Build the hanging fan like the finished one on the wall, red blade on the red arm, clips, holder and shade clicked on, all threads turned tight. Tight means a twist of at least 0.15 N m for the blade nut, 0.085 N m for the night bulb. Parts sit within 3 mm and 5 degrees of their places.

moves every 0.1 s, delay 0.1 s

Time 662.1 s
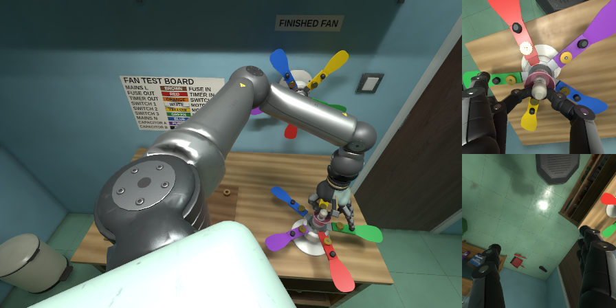C542 R631579221499600499457500590126t500425645i523574647m500574647r477574647e590496159 L575649344505600498413505549018t500519644i523415642m500483646r477417643e507549367 E564542

L499499499501557500500r500503501
L498499499501557501500i500504501r500503501
L498499499501556501500
L499499499501556500500e513489493
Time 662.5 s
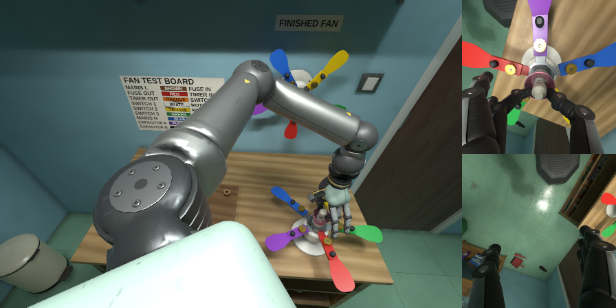C542 R631579221499600499457500590126t500425645i523574647m500574647r477574647e590496159 L575649344501600495481505598018t500519644i523420644m500483646r477421644e510545365 E564542

L499499499501557500500
L498499499501556500500
L498499499501557500500
L499499499501558500500
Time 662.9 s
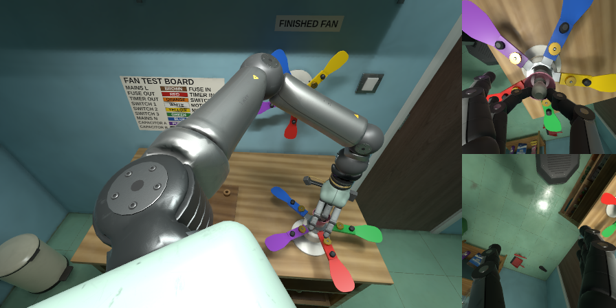C542 R631580221499600499457500590126t500425645i523574647m500574647r477574647e590496159 L575649344498600496560504580018t500519644i523423645m500483646r477422645e514541363 E564542

L499499499500557501500e509497495
L499499499500556501500
L499500499501556500500e504500498
L498499499501557500500
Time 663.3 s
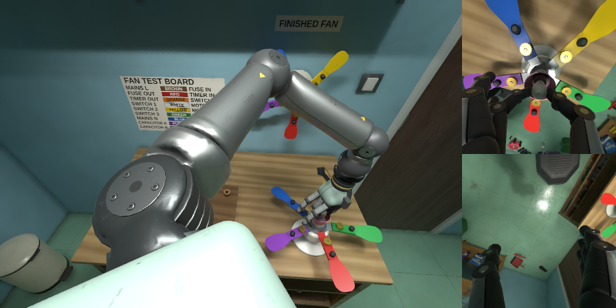C542 R631580221499600499457500590126t500425645i523574647m500574647r477574647e590496159 L575649343495600499600505507018t500519644i523423645m500483646r477422645e517538361 E564542

L498499500501558500500e502502499
L499499500500557500500
L499499499500556500500e499503501
L499500499501558500500
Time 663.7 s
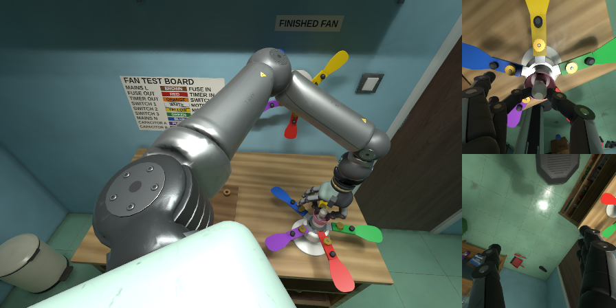C542 R631579221499600499457500590126t500425645i523574647m500574647r477574647e590496159 L575649344497600503571504430018t500519644i523423645m500483646r477422645e517538361 E564542

L499500499501557500500
L499499499501553500500
L499499499500533500500
L499499499500513500500
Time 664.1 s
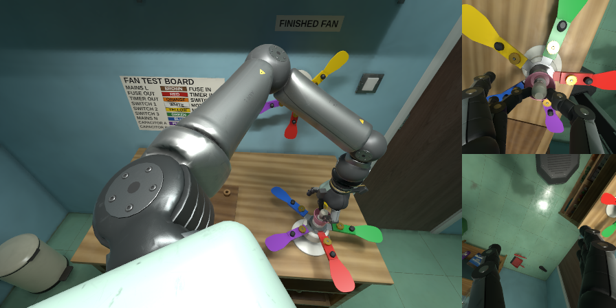C542 R631580221499600499457500590126t500425645i523574647m500574647r477574647e590496159 L575649344500600505496505400018t500519644i523423645m500483646r477422645e516536361 E564542

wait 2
Lt500494498i500500501m500509497
Lt500497499i500499500m500505498r500499500
Li500497499r500497499
Li500496498r500495498
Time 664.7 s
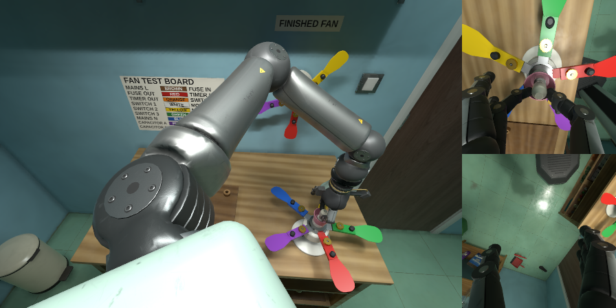C542 R631580221499600499457500590126t500425645i523574647m500574647r477574647e590496159 L575649343501600505485505401020t500520644i523422645m500483646r477421645e516535361 E564542

Li500495498
hold
Lt500497499i500498499m500504499
L499499499500499500500t500499500i500502501m500502500r500501500
Lt500501500i500503501m500499500
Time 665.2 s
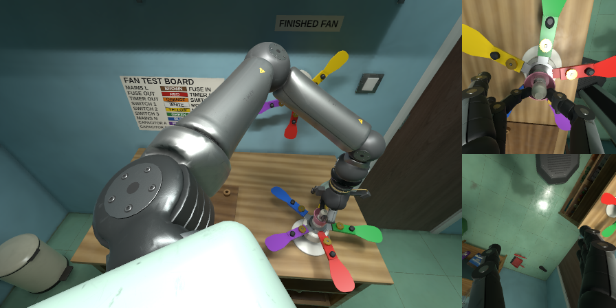C542 R631580221499600499457500590126t500425645i523574647m500574647r477574647e590496159 L575649343501600505485505401020t500520644i523417643m500482646r477418643e515535361 E564542

hold
Lt500501500m500499500
Lt500501500m500499500
L499500500500496500500t500503500m500497500
L499499500500477500500t500505500i500492496m500494500r500493497
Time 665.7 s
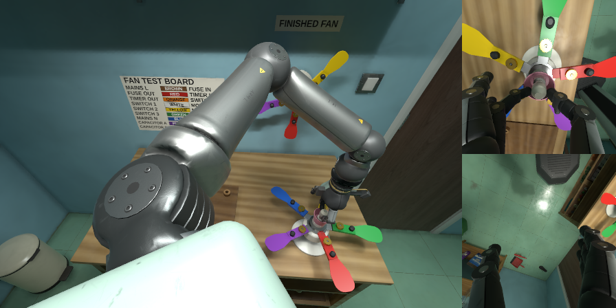C542 R631580221499600499457500590126t500425645i523574647m500574647r477574647e590496159 L575649343501600505486505401023t500521645i523420644m500480646r477419643e516535361 E564542

L499499500500456500500t500505500i500485491m500495500r500489494
L500499500499446499500t500504500i500484490r500486492
L499499499499443499500i500486490r500487491
L499499499500443500500i500491493r500489491
